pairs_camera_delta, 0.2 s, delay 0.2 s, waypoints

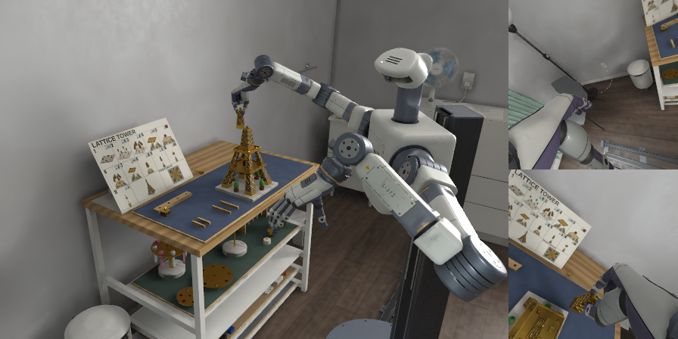R -59 -245 1751, -2 92 40, -80 -25 54, 4, tips 15 33 124, 16 60 125, 7 45 63, -10 43 56, -22 42 51. L 107 130 982, -1 92 40, 100 0 2, 96, tips 15 12 123, 21 -106 124, 4 -106 125, -13 -107 122, -28 -104 102. Base. Camera 806, 1 -92 -40

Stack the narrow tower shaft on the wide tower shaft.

R: position x=+27 y=-31 z=-73 rotation rx=+0.1 ry=-0.7 rz=-0.9 grip=-4 thumb thumb_x=+1 thumb_y=+15 thumb_z=-4 index index_x=+2 index_y=-14 index_z=-5 middle middle_x=+0 middle_y=+0 middle_z=+0 ring ring_x=+0 ring_y=+0 ring_z=+0 little little_x=+1 little_y=-1 little_z=+0 | L: position x=+0 y=+0 z=+0 rotation rx=+0.0 ry=+0.0 rz=+0.1 | base forward=+0 left=+0 turn_left=+0.0
